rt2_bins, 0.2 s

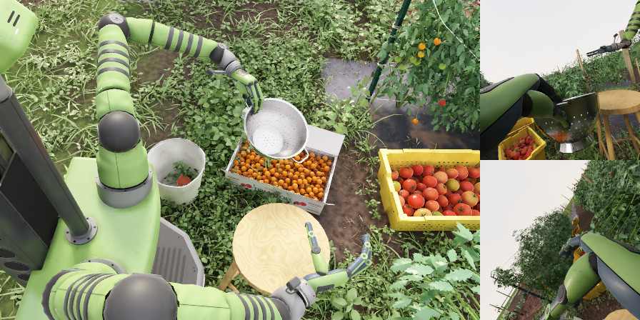R 657 -60 944, 21 98 0, 98 -21 0, 118, tips 15 -28 141, 23 110 144, 6 110 144. L 456 502 742, 35 -60 -72, -67 38 -64, 5, tips 17 -27 148, 22 -49 144, 6 -45 144. Camera 400 -482 1824, 1 58 -82, 100 5 5

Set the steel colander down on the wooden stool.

0 128 128 128 128 128 128 0 128 128 128 128 128 128 128 128 128 137 94 142 118 119 106 255 128 128 128 128 128 128 128 128 128
